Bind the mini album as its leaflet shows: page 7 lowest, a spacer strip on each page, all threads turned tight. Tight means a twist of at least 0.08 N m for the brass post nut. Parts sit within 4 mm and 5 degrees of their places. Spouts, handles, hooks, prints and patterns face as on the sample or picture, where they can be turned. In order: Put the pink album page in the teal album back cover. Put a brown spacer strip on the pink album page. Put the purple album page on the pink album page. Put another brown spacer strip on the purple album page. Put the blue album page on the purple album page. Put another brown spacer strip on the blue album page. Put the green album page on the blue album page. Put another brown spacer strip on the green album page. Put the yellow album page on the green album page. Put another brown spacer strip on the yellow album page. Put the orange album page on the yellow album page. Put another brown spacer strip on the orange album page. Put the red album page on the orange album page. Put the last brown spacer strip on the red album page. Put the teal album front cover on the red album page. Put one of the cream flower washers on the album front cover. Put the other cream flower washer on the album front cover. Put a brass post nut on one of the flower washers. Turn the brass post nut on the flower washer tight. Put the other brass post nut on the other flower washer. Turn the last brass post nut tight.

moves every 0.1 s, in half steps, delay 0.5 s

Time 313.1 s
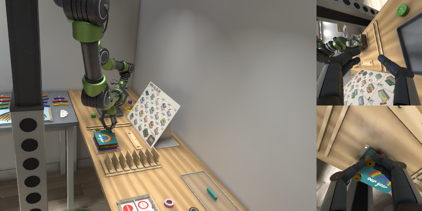C523 R451684595501600500587499452014t500484644i512514646m488516646e450602506 L452665663480550416504586551040t500529646i512472647m488472647e425588630

Rt500499500i500501500m500501500
R498500499t500498500i500502500m500502500
Rt500497500i500503500m500503500
Rt500496500i500504500m500504500
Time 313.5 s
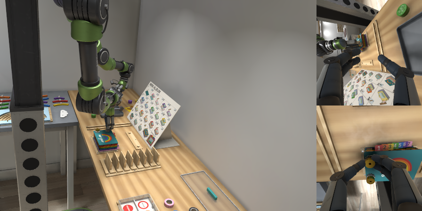C523 R451684595500600499539499408014t500484645i512513646m488516646e447604497 L452665663480550416504586551040t500529646i512472647m488472647e425588630

Rt500495500i500508500m500505500
hold
hold
R500498496500466500500i500502500
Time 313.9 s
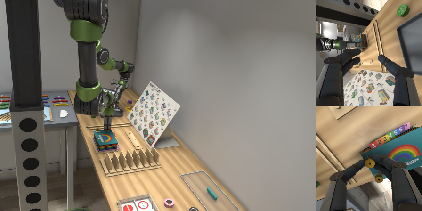C523 R451684595500600500506500400018t500481645i512515646m488517646e446604495 L452665663480550416504586551040t500529646i512472647m488472647e425588630

R500498496500434500500
R499498497500404500500
R496498498501384503500
R498498499501372503500
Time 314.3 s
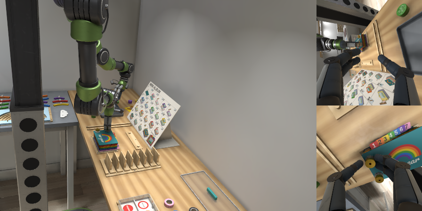C523 R451684595501600499506499400028t500477645i512521646m488522646e446604495 L452665663480550416504586551040t500529646i512472647m488472647e425588630

R497496501501364503500
R498496499501362503500
R498496499499360502500
R499498497499362502500
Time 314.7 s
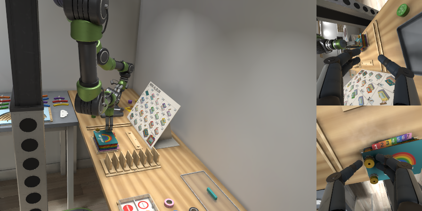C523 R451684595501600499535499406030t500476645i512523646m488523646e447604496 L452665663480550416504586551040t500529646i512472647m488472647e425588630

R500498496499362502500
R500498496497362501500
R500496496497362501500
R499496497498362499500
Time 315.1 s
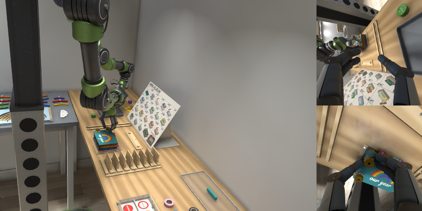C523 R451684595501600500590499457030t500476645i512523646m488523646e450602506 L452665663480550416504586551040t500529646i512472647m488472647e425588630

R500496496498362499500
R499496497498362499500
R500496496498362499500
R499496497498362499500
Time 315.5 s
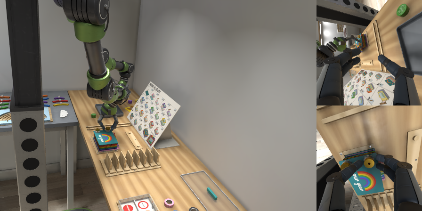C523 R451684595500600501593500536030t500476645i512523646m488523646e453596522 L452665663480550416504586551040t500529646i512472647m488472647e425588630

R498496495498364499500
R499496497498364499500
R499498497498362499500
R499498497498362499500
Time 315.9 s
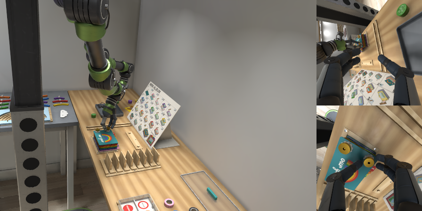C523 R451684595500600501538499593030t500476645i512523646m488523646e450589534 L452665663480550416504586551040t500529646i512472647m488472647e425589630

R500498496499362497500
R500498496501362498500
R499498497501362498500
R499498497500362500500
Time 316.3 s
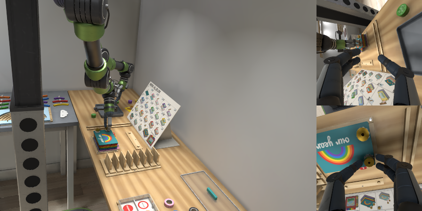C523 R451684595500600500459499591030t500476645i512523646m488523646e445590533 L452665663480550416504586551040t500529646i512472647m488472647e425589629

R499498497500364500500
R499498497501364498500
R499498497503362499500
R499498497502366501500
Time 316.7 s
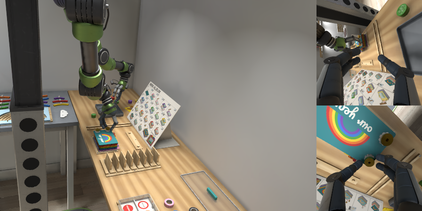C523 R451684595499600500406500533030t500476645i512523646m488523646e442597520 L452665663480550416504586551040t500529646i512472647m488472647e425589630

R499498497502378501500
R501498498502390501500
R500498500503416499500
R502498501503450499500
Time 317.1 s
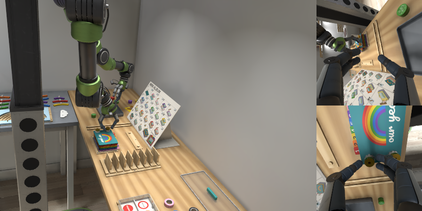C523 R451684595499600499411499455030t500476645i512523646m488523646e443602505 L452665663480550416504586551040t500529646i512472647m488472647e425588630

R500498500
hold
Rt500504500i500495500m500496500
hold
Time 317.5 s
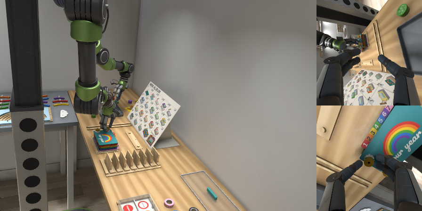C523 R451684595500600499465499406030t500476645i512523646m488523646e445604496 L452665663480550416504586551040t500529646i512472647m488472647e425588630

Rm500496500
Rt500504500i500495500m500496500
Rt500504500i500495500m500496500
Ri500495500m500496500
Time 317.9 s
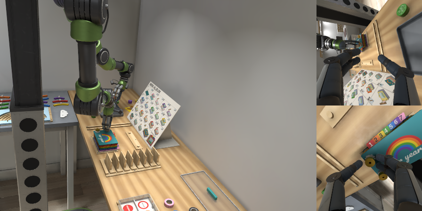C523 R451684595500600500486500401030t500476645i512523646m488523646e445604494 L452665663480550416504586551040t500529646i512472647m488472647e425588630

Rt500499500i500498500m500496500
Ri500501500m500498500
Rt500506498i500495498m500497499
Rt500512496i500491497m500493497
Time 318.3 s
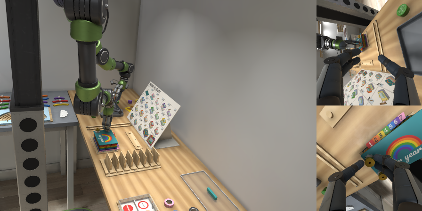C523 R451684595500600500486500401021t500480645i512518646m488518646e445604494 L452665663480550416504586551040t500529646i512472647m488472647e425588630

hold
Rm500493497
R499498497500520500500t500509497
R500498496500554500500
R499498497500584500500
R499498497503606499500t500510496m500492497
R501498498503620499500t500512495i500491497m500491497
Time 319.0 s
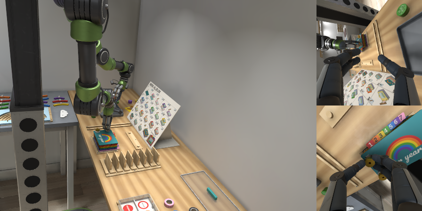C523 R451684595500600500486500401015t500483645i512515646m488515646e445604494 L452665663480550416504586551040t500529646i512472647m488472647e425588630

R501498498503630499500t500514494i500490496m500490496
R501498498501636498500
R501498498501638498500t500513495
R501496498501638498500
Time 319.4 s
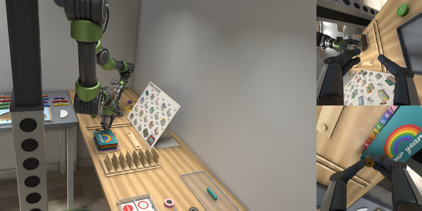C523 R451684595500600499456499410015t500483645i512514646m488515646e445604496 L452665663480550416504586551040t500529646i512472647m488472647e425588630

R501496498501638498500
R501496498499638497500
R499498497498638499500
R500498496498638499500
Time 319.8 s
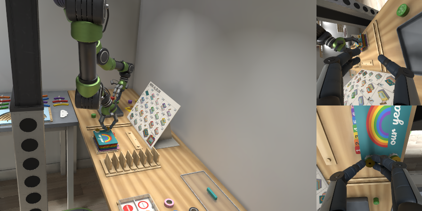C523 R451684595499600500406499465014t500483644i512514646m488515646e443602505 L452665663480550416504586551040t500529646i512472647m488472647e425588630

R500496496499640502500
R500496496499640502500
R498498495499640502500
R497498497499638502500
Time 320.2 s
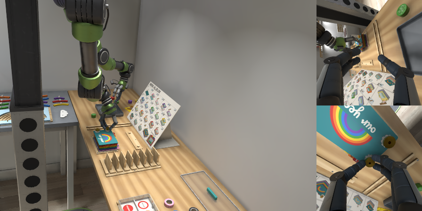C523 R451684595500600501410500543014t500483644i512514646m488515646e442597520 L452665663480550416504586551040t500529646i512472647m488472647e425588630

R497498497499638502500
R497498497500638500500
R497498497500638500500
R497498497500638500500
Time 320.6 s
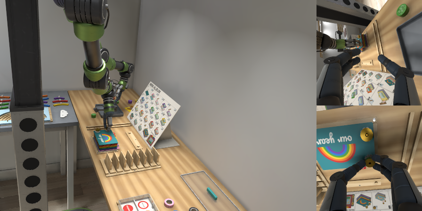C523 R451684595500600500470500595014t500484644i512514646m488515646e445590533 L452665663480550416504586551040t500529646i512472647m488472647e425589630

R499498497502638501500
R499498497502640501500
R499498497502640501500
R499498497502640501500
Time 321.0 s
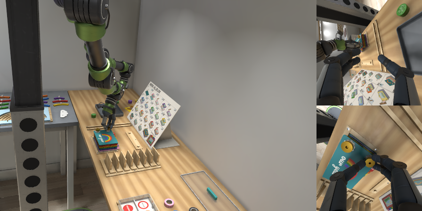C523 R451684595501600500548500588014t500484644i512514646m488515646e450589534 L452665663480550416504586551040t500529646i512472647m488472647e425589629

R499498497502638501500
R500498496502638501500
R500498496503638499500
R502500496503638499500
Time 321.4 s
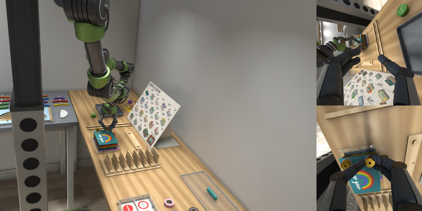C523 R451684595501600500597500525014t500484644i512514646m488515646e453596522 L452665663480550416504586551040t500529646i512472647m488472647e425589630

R501500498503630497500
R499500497503618497500
R499498497503600497500t500509497i500493498m500493498
R499498497503564497500t500503499i500498499m500498499
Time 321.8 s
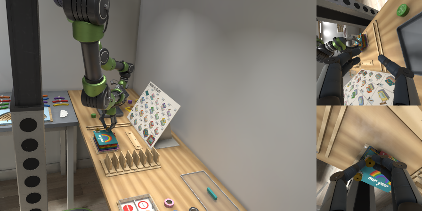C523 R451684595500600499579500439014t500483644i512514646m488515646e449603503 L452665663480550416504586551040t500529646i512472647m488472647e425588630

Rt500499500i500501500m500501500
Rt500498500i500502500m500502500
R501498498501500498500t500497500i500503500m500503500
Rt500496500i500505500m500505500
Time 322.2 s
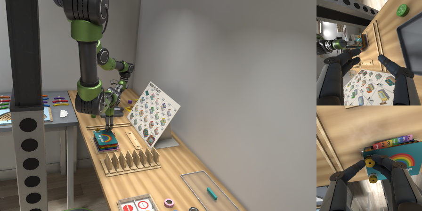C523 R451684595499600499526499403014t500483644i512514646m488514646e447604496 L452665663480550416504586551040t500529646i512472647m488472647e425588630

Rt500495500i500508500m500506500
Rt500497500i500506500
hold
R499500497500480500500
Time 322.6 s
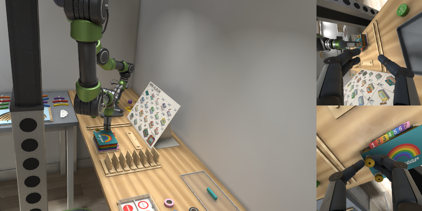C523 R451684595500600500506500400018t500481645i512516646m488516646e446604494 L452665663480550416504586551040t500529646i512472647m488472647e425588630

R499500497500448500500
R499500497500416500500
R499498497500392500500
R498498499502376501500
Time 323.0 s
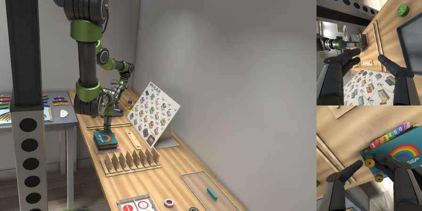C523 R451684595500600500506500400029t500476645i512523646m488522646e446604494 L452665663480550416504586551040t500529646i512472647m488472647e425588630

R498498499501366503500
R497496501501362503500
R498496499501362503500
R497496497499362502500
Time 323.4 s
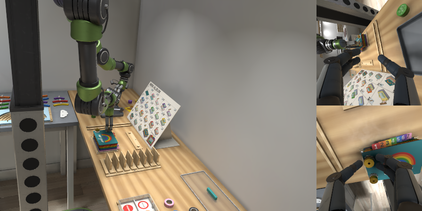C523 R451684595500600499537499407030t500476645i512523646m488523646e447604496 L452665663480550416504586551040t500529646i512472647m488472647e425588630

R500498496499362502500
R500498496497362501500
R500498496497362501500
R499496497498362499500
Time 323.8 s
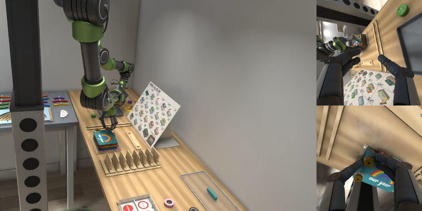C523 R451684595500600500591500459030t500476645i512523646m488523646e450602505 L452665663480550416504586551040t500529646i512472647m488472647e425588630

R499496497498362499500
R499496497498362499500
R500498496498362499500
R500498496498362499500
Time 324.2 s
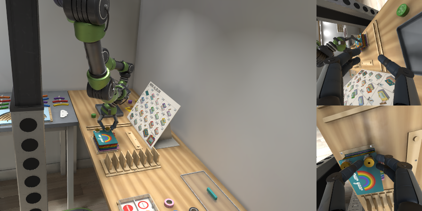C523 R451684595500600500593500538030t500476645i512523646m488523646e453597520 L452665663480550416504586551040t500529646i512472647m488472647e425588630

R500498496498364499500
R499496497498364499500
R499498497498362499500
R499498497498362499500
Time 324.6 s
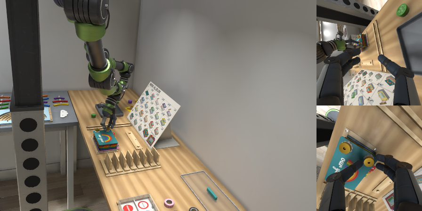C523 R451684595500600500536500593030t500476645i512523646m488523646e451590533 L452665663480550416504586551040t500529646i512472647m488472647e425589630

R499498497500362500500
R499498497500362500500
R500498496501362498500
R501498498501362498500
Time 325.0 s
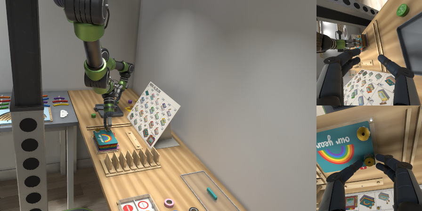C523 R451684595500600500458500591030t500476645i512523646m488523646e445589534 L452665663480550416504586551040t500529646i512472647m488472647e425589629

R499498497501364498500
R499500497501364498500
R499500497501362498500
R499500497500364500500
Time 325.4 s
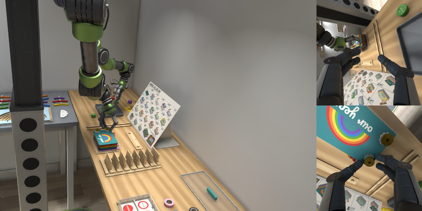C523 R451684595499600500405499532030t500476645i512523646m488523646e442596522 L452665663480550416504586551040t500529646i512472647m488472647e425589630

R499498497502372501500
R499498497502384501500
R501498498503404499500
R500498500503438499500
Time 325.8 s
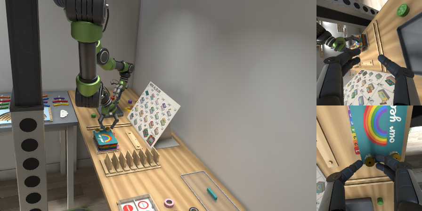C523 R451684595500600499412499453030t500476645i512523646m488523646e443602507 L452665663480550416504586551040t500529646i512472647m488472647e425588630

hold
R500498500502490501500
Rt500504500i500496500m500496500
hold
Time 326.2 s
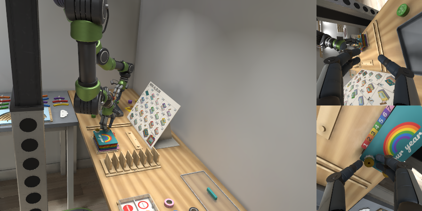C523 R451684595500600499466499406030t500476645i512523646m488523646e445604496 L452665663480550416504586551040t500529646i512472647m488472647e425588630

Ri500496500
Rt500503500i500496500m500496500
Rt500503500i500496500m500496500
Rt500503500i500496500
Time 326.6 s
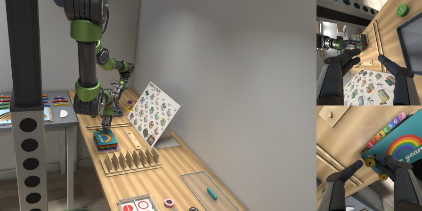C523 R451684595500600500485500401030t500476645i512523646m488523646e445604494 L452665663480550416504586551040t500529646i512472647m488472647e425588630

Rt500503500i500496500m500499500
Rt500499500i500495500m500501500
Rt500502499i500498499m500498499
Rt500508497i500494498m500493498
Rt500510497i500494497m500492498
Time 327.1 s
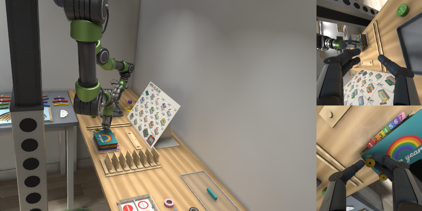C523 R451684595500600500485500401019t500482645i512517646m488517646e445604494 L452665663480550416504586551040t500529646i512472647m488472647e425588630

Rt500508497m500494498
R499500497500510500500t500508497i500493497m500493498
R500500496500540500500t500508497
R500498496500570500500t500509497m500492498
R499498497500598500500i500493498
R501498498501618498500t500511496i500492497m500492497
R501498498501632498500t500513495i500491497m500491497
R501498498502638496500t500514495
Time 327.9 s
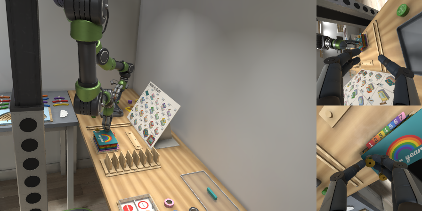C523 R451684595500600500484500401015t500484644i512515646m488516646e445604494 L452665663480550416504586551040t500529646i512472647m488472647e425588630

R501498498502640496500i500491497
R501498498501638498500t500513495
R499498497501638498500i500490496m500490496
R499498497500638500500
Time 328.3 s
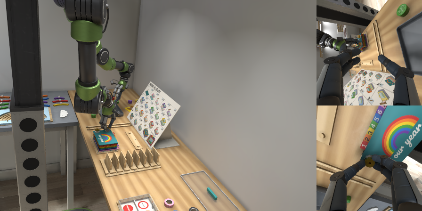C523 R451684595499600499440499420015t500483645i512514646m488515646e444604498 L452665663480550416504586551040t500529646i512472647m488472647e425588630

R499498497498638499500
R499498497498638499500
R499498497498638499500
R499498497500640500500
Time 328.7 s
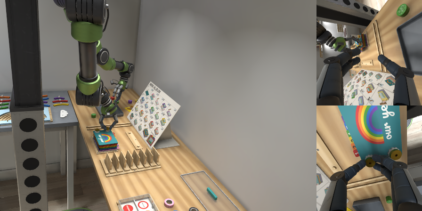C523 R451684595500600500401500489014t500484644i512515646m488516646e442600511 L452665663480550416504586551040t500529646i512472647m488472647e425588630

R499498497499640502500
R499498497501640503500
R499498497501640503500
R499498497501640503500
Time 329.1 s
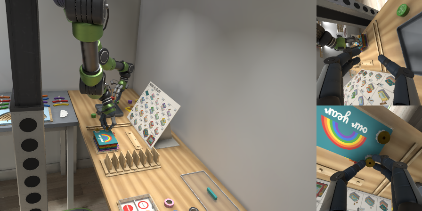C523 R451684595500600500423500564014t500484644i512515646m488515646e442593527 L452665663480550416504586551040t500529646i512472647m488472647e425588630

R497498497501640503500
R497498497501640503500
R496498498502640501500
R496500498502640501500
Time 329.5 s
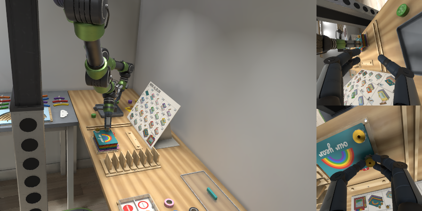C523 R451684594501600500504500600014t500484644i512515646m488515646e448588535 L452665663480550416504586551040t500529646i512472647m488472647e425589630

R496500498504640502500
R498500499504640502500
R498498499504640502500
R499498497504640502500
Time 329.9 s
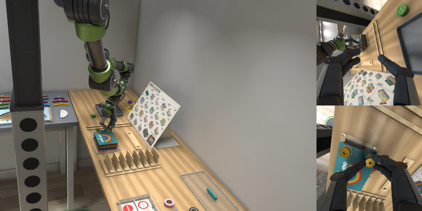C523 R451684595501600500568500573014t500484644i512515646m488515646e452591530 L452665663480550416504586551040t500529646i512472647m488472647e425589629

R499500497504640502500
R499500497504640500500
R499498497504634500500
R499498497505624498500
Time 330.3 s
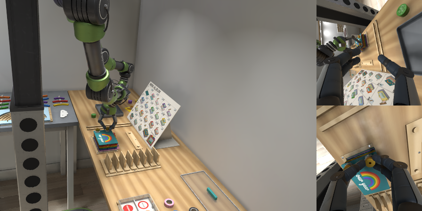C523 R451684595501600499600499491014t500484644i512515646m488515646e451600512 L452665663480550416504586551040t500529646i512472647m488472647e425589630

R499498497505610498500t500511496i500492497m500492497
R498498499506578500500t500505498i500497499m500497499
Rt500499500i500501500m500501500
R498498499504514500500t500498500i500502500m500502500
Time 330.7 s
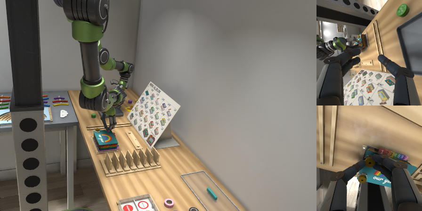C523 R451684595500600498570498428014t500484644i512515646m488515646e449603502 L452665663480550416504586551040t500529646i512472647m488472647e425588630

Rt500497500i500503500m500503500
Rt500497500i500504500m500504500
Rt500495500i500506500m500505500
Rm500505500
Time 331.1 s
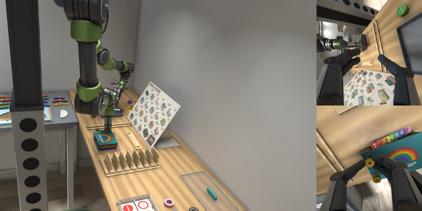C523 R451684595500600499512499401015t500483645i512514646m488515646e446604495 L452665663480550416504586551040t500529646i512472647m488472647e425588630

hold
R500498496500488500500t500499501i500502501m500502501
R500500496500456500500
R500500496498426499500
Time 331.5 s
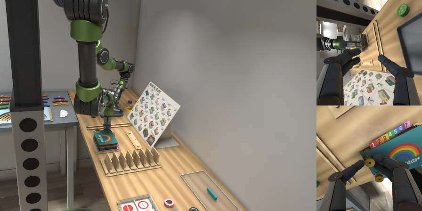C523 R451684595500600500506500400021t500480645i512517646m488518646e446604494 L452665663480550416504586551040t500529646i512472647m488472647e425588630

R498498499500398500500
R498498499499380502500
R498498499501368503500
R498496499501364503500
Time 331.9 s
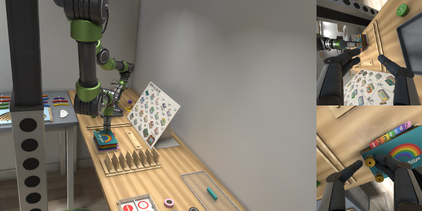C523 R451684595500600500509500400030t500476645i512523646m488523646e446604494 L452665663480550416504586551040t500529646i512472647m488472647e425588630

R498496499501362503500
R498496499501362503500
R499498497499362502500
R500498496499362502500
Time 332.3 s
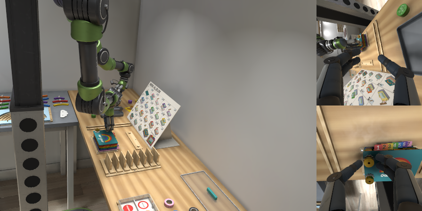C523 R451685594501600499555499417030t500476646i512523647m488523647e448604498 L452665663480550416504586551040t500529646i512472647m488472647e425588630

R500498496498362499500
R500496496498362499500
R500496496498362499500
R500496496498362499500
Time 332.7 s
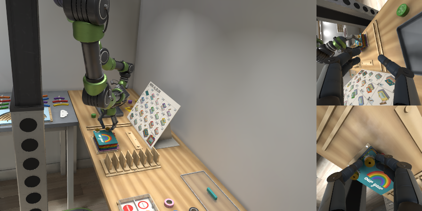C523 R450684595500600500598500482030t500476646i512523647m488523647e451600511 L452665663480550416504586551040t500529646i512472647m488472647e425588630

R499496497498362499500
R499496497498362499500
R501496498498362499500
R500498496498364499500
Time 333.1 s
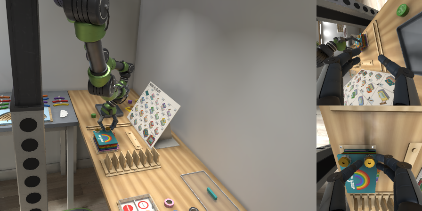C523 R451685595500600501581499559030t500476646i512523647m488523647e452594526 L452665663480550416504586551040t500529646i512472647m488472647e425589630

R501498498498364499500
R500498496498362499500
R501498498498362499500
R499498497501362498500
